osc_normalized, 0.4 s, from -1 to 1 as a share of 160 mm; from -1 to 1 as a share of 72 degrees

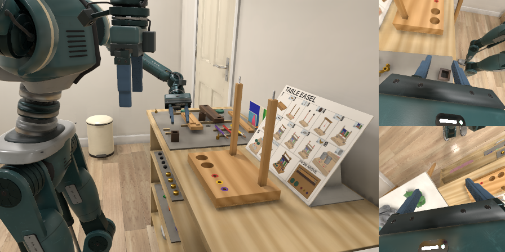R 302 -265 353, 0 0 -100, 0 100 0, 110. L 380 335 103, 14 -75 -65, -99 -15 -5, 50. Base. Camera 411 -822 483, 1 94 -33, 100 1 4

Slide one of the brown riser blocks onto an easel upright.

[0.000, 0.000, 0.000, 0.000, 0.000, 0.000, -1.00, -0.100, 0.052, -0.109, 0.034, 0.032, -0.029, 0.09, 0.000, 0.000, 0.000]
